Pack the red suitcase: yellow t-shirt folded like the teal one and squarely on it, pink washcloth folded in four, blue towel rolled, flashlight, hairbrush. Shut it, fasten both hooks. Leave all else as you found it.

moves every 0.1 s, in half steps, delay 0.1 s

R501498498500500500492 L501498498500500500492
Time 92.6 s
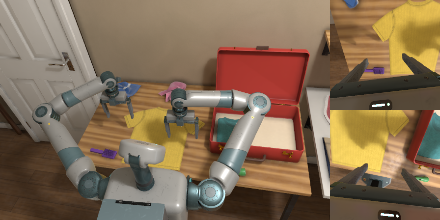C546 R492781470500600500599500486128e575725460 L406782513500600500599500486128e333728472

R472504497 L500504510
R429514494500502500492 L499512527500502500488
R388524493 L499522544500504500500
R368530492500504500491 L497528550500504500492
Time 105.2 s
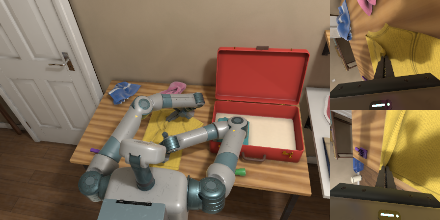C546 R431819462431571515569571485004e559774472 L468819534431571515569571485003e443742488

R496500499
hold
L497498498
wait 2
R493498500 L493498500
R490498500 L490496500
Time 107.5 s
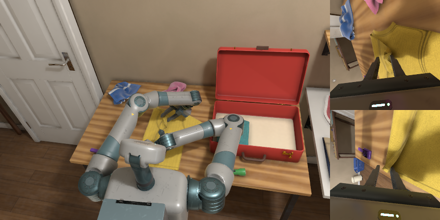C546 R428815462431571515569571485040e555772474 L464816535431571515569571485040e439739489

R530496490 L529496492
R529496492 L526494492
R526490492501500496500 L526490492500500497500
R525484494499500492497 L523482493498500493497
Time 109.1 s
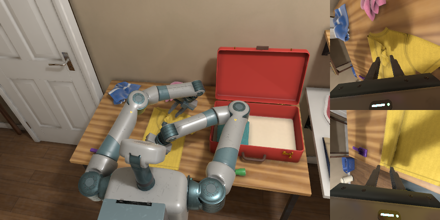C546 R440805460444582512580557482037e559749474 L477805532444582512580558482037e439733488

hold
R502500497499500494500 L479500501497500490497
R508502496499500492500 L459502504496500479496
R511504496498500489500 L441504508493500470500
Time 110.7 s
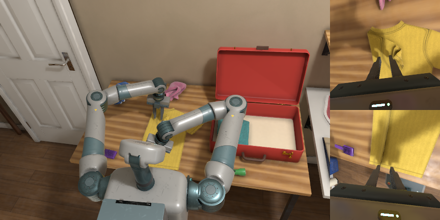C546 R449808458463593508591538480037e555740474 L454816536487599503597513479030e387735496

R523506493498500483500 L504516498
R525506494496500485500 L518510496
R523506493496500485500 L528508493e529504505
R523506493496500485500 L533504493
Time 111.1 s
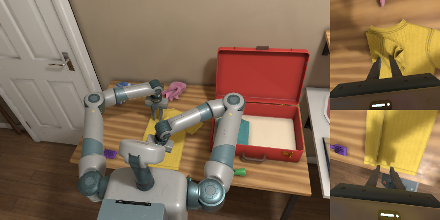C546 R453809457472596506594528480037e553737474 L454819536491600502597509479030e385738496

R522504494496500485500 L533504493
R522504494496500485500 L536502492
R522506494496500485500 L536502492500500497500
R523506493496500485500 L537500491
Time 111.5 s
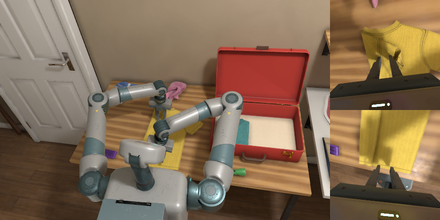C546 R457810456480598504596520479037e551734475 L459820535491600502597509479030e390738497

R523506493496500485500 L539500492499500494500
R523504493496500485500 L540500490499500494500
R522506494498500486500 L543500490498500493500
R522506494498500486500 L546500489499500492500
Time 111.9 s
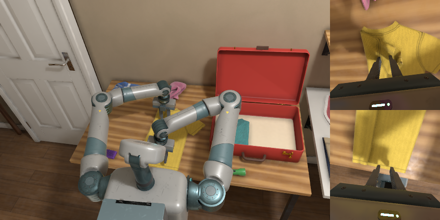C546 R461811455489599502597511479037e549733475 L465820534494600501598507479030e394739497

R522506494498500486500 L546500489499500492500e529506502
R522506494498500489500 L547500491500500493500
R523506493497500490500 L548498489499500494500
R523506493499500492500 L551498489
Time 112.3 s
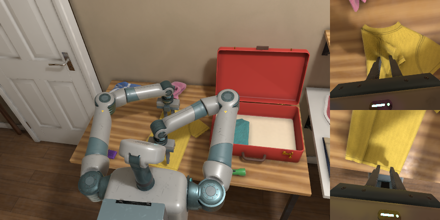C546 R464812455497600500598503479037e547731475 L473821532498600500598502479030e398740497

R523504493 L551498489500500497500
R522504494 L552494487
R523506493 L552488487
R523506493 L556480485
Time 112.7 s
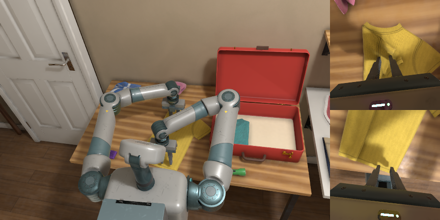C546 R468814454500600500598500479037e548731475 L481821531499600500598501479030e404741497

R523506493 L559474485
R522506494 L562472484e560490490
R522506494 L565476484e564492488
R520506493 L570486483e571498486
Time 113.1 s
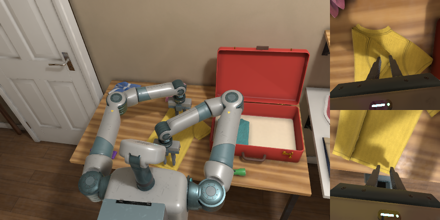C546 R472815453500600500598500479037e552732474 L491817529499600500598501479030e413740496

R518504493 L577496481e578508484
R518502493 L583502480e583514480
R516502495 L583506480e587520478
R514502495 L570508483e574518478
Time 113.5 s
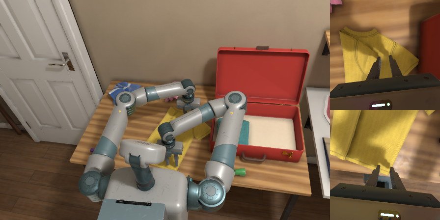C546 R475816452500600500598500479037e556733473 L504816526499600500598501479030e426740494

R510504497 L555508487
R505508496 L532510491501500498500
R501514498 L514514495
R500520497 L502518497
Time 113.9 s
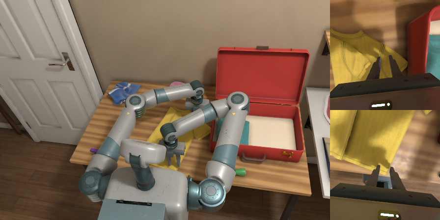C546 R478817452500600500598500479037e558734472 L514818524499600500598501479030e436742491

R498524499 L498520499
R498518499
L498506499
R497502498
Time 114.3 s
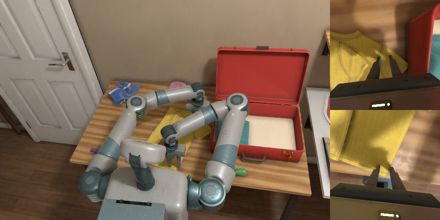C546 R478820452500600500598500479037e558737473 L515821524500600500598500479030e437744491

hold
hold
hold
L497500498
L497506498
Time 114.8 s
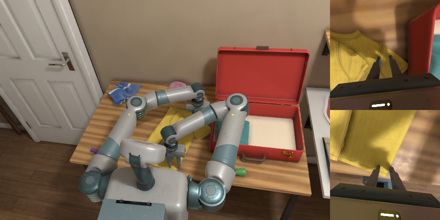C546 R478821452500600500598500479037e557737473 L515821524500600500598500479030e437744491

L497510498
L498512499
hold
hold
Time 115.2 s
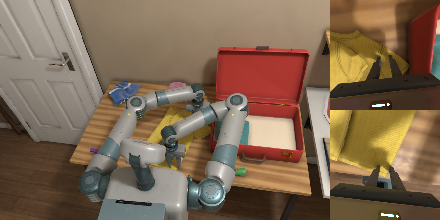C546 R478821452500600500598500479037e557737473 L515822524500600500598500479030e436745491

R500500500 L496504499
L492502504500498500500
L484502511500496500500
L475502519500492500500
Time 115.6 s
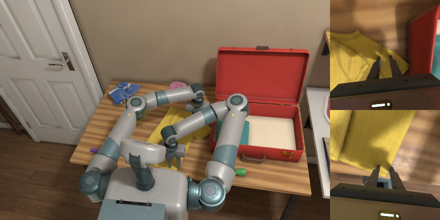C546 R478821452500600500598500479037e557737473 L514822524500600500598500479030e436745491

L468502526500490500500
L463500529500488500500
L459500531500486500500
L459502531500486500500
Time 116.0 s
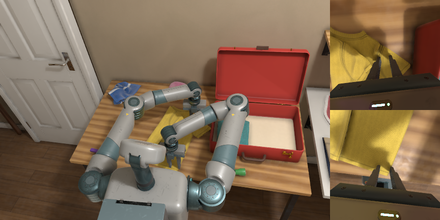C546 R478821452500600500598500479037e557737473 L510822528500600500599500485030e433745492

L460502530500486500500
L462502527500488500500
L463502522500488500500
L463502522500490500500
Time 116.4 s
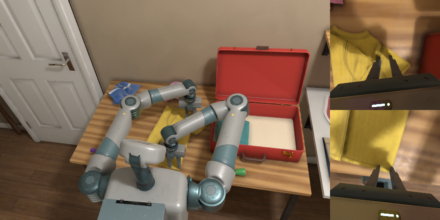C546 R478821452500600500598500479037e557737473 L504822533500600500600500492030e429746494

L463502522500488500500
L463502522500490500500
L464502521500488500500
L463502522502490501500
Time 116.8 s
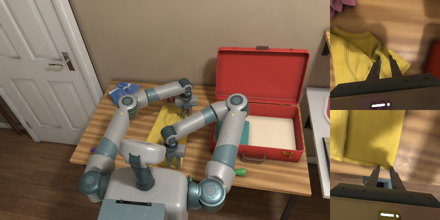C546 R478821452500600500598500479037e557737473 L499822537501600500600499498030e425746495

L470502517502490501500
hold
hold
L494502501499500502500
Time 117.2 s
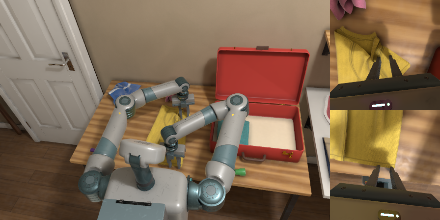C546 R478821452500600500598500479037e557737473 L495822540500600500600500503030e422746495

hold
L496502499
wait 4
L501502498
L508502496
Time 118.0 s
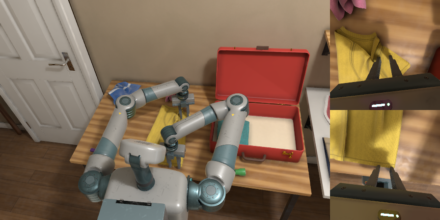C546 R478821452500600500598500479037e557737473 L495822540500600500600500503030e422746495

L515502494500502500500
L519502492
L519502492
L520502493500502500500
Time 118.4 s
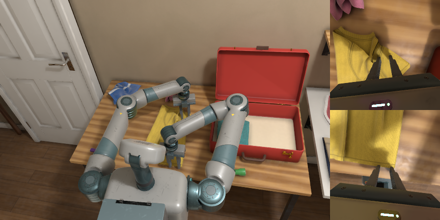C546 R478821452500600500598500479037e557737473 L496822539500600500600500502030e424747495

L520502493501504498500
L520500493
L519500492
L519502492500502500500
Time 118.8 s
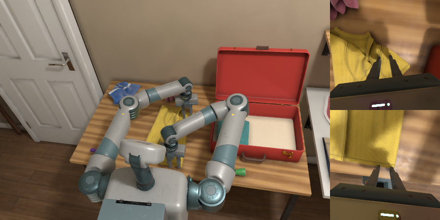C546 R478821452500600500598500479037e557737473 L500822539500600500600500501030e427747494

L520502493500502500500
L520500493500504500500
L520500493
L519500492
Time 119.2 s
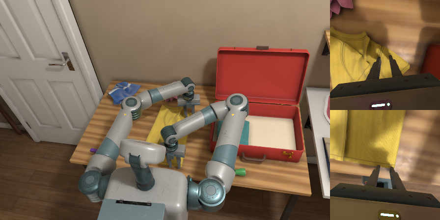C546 R478821452500600500598500479037e557737473 L503822538500600500600500500030e430747493

L515502494
hold
hold
hold
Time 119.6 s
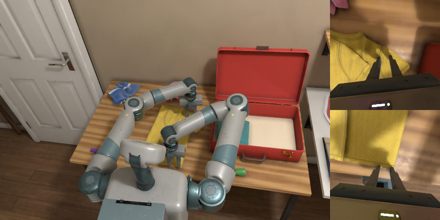C546 R478821452500600500598500479037e557737473 L506822537500600500600500499030e433748492

R498494499 L501492496
R500488500 L501484496
R499486502 L504480495
R499488502 L505478496500502500500
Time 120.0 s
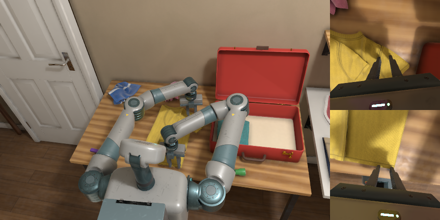C546 R478820452500600500598500479037e557737473 L506821537500600500600500499030e433748492

R502492504 L514482491500506500500
R508496506500502500500 L525486484500512500500
R513498510500506500500 L541492473500520500500
R517498510500508500500 L551492466500524500500
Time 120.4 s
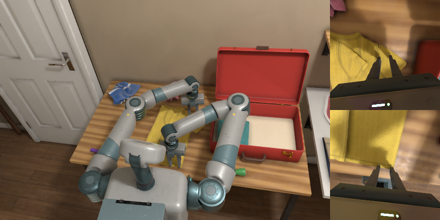C546 R479819453500600500598500478037e559736472 L509819535500600500600500495030e435746491

R517498510500508500500e522494487 L555494464500526500500
R516498509500506500500e524496488 L548494466500524500500
R510500507 L537498471500520500500
R506502505 L525502477501514498500
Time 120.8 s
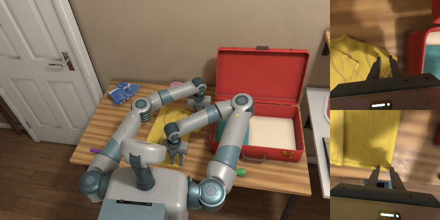C546 R482819455500600500597500474037e562735470 L518818530500600500598500480030e443747488

R503504502 L517506480500510497500
R503506502 L513510482500508497500
R502508501 L509512484
R500510500 L507514488500504500500
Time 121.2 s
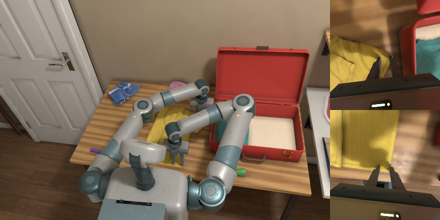C546 R483820456500600500597500474037e564736470 L521819527501600500597499474030e445748487

R498508499 L503510492
hold
hold
hold
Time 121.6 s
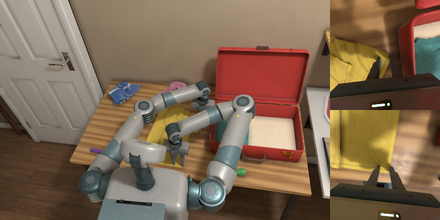C546 R483821456500600500597500474037e564737470 L522821526500600500596499473030e446749487

L497500498
R498504499 L497504498
R498508499 L497508498
R498512499 L497512498
R498512499 L498514499
R500510497500500500497
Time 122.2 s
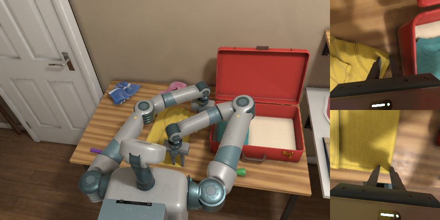C546 R483822456500600500597500474037e564738470 L522822526501600500596499473030e446750487

R500508497 L497508498
R501506498 L497506498
R501504498
R501504498500500497500
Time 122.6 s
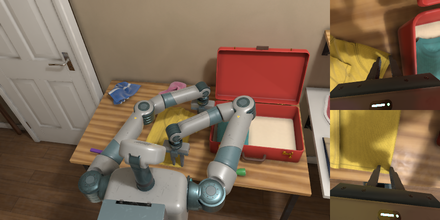C546 R482822456499600500597501474034e565738470 L522822526501600500596499473030e446750487

hold
R501504498500500497503
hold
R498504499500500497497
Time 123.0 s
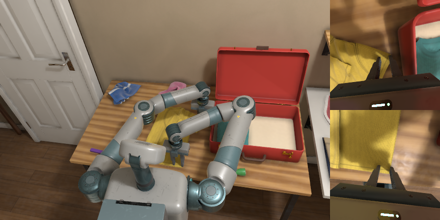C546 R483822456499600500597501474037e564738470 L522822526501600500596499473030e446750487

hold
hold
hold
hold
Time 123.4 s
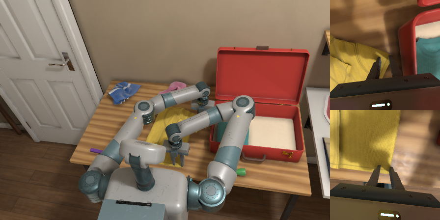C546 R483822456500600500597500474034e564738470 L522822526501600500596499473030e446750487

R498504499498500499496 L497506498500500500495
R496504499 L496504499
R496504499498500499494 L493504500500500500495
R493502500
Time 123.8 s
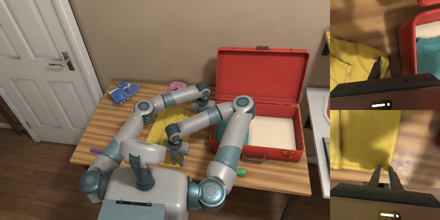C546 R482822456500600500597500474024e564738470 L522822526501600500596499473020e446750487

R493502500501500498494 L490504500500500500495
R490504500 L490504500
R490504500501500498495 L489504502500500500495
R489502502 L489504502
